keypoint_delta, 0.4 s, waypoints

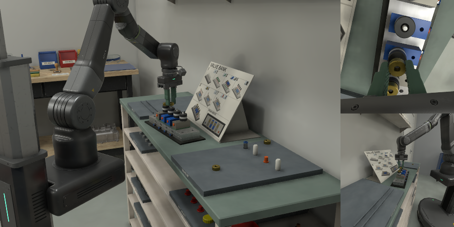R -10 424 1652, 1 100 -1, -72 0 -70, 24. Base. Camera 548, -1 28 96, 100 3 0

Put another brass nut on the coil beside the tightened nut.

R502500499483500484517500517 B500500500
